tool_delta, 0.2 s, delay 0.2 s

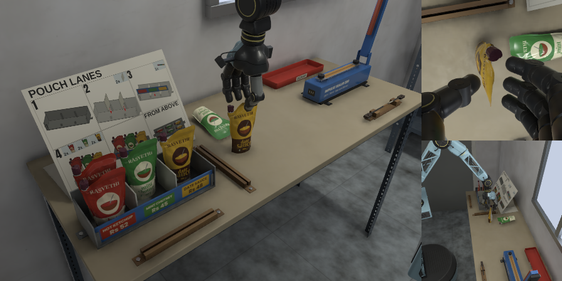R 94 465 897, -6 99 13, -44 -14 89, 30, tips 0 -28 176, 30 27 178, 0 26 178, -30 27 178. Base. Camera 642, 0 56 83, 100 0 0

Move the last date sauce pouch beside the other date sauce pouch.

R500495528499501498490t500506500i500495500m500495500r500495500 B500500500
